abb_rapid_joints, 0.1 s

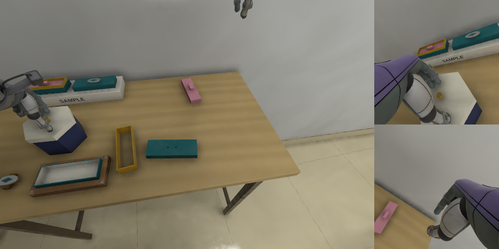R joints 133 46 -81 86 -105 82 -140, 618 -222 1153, 1 0 -100, 100 0 1, 15, tips 15 26 124, 15 67 125, 6 44 74, -10 40 66. L joints 113 71 -89 120 48 -80 83, 514 323 957, 3 0 -100, -87 -49 -3, 57, tips 15 -5 124, 24 -77 125, 7 -77 126, -10 -40 66. Torso joints 410. Base. Camera 168 -12 1284, 62 -10 -78, -16 -99 0
T_ROB_R: MoveAbsJ [133.4,46.2,-81.0,86.4,-104.7,82.3,-140.2], vmax, fine, tool0;
T_ROB_R: g_MoveTo 14.7;
T_ROB_R: Set_thumb [14.7,25.7,124.3];
T_ROB_R: Set_index [15.2,67.3,125.3];
T_ROB_R: Set_middle [6.4,43.5,74.0];
T_ROB_R: Set_ring [-9.9,40.2,66.1];
T_ROB_L: MoveAbsJ [112.5,71.4,-88.5,119.7,48.4,-80.2,82.5], vmax, fine, tool0;
T_ROB_L: g_MoveTo 57.2;
T_ROB_L: Set_thumb [15.1,-4.7,123.7];
T_ROB_L: Set_index [24.0,-76.7,125.3];
T_ROB_L: Set_middle [6.6,-77.0,125.5];
T_ROB_L: Set_ring [-9.9,-40.2,65.6];
Set_torso [410.1];
Set_base [0.0,0.0,0.0];

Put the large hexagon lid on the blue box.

T_ROB_R: MoveAbsJ [133.4,46.2,-81.0,86.5,-104.7,82.3,-140.1], vmax, fine, tool0;
T_ROB_R: Set_thumb [14.8,25.6,124.3];
T_ROB_R: Set_index [15.2,67.4,125.3];
T_ROB_R: Set_middle [6.3,43.5,74.1];
T_ROB_R: Set_ring [-9.9,40.2,66.2];
T_ROB_L: MoveAbsJ [114.7,72.2,-86.4,120.9,51.4,-82.9,80.7], vmax, fine, tool0;
T_ROB_L: g_MoveTo 48.1;
T_ROB_L: Set_thumb [15.1,-13.7,124.7];
T_ROB_L: Set_index [23.0,-73.7,125.3];
T_ROB_L: Set_middle [6.6,-73.0,124.5];
T_ROB_L: Set_ring [-9.9,-40.2,65.1];
Set_base [0.0,0.2,0.0];
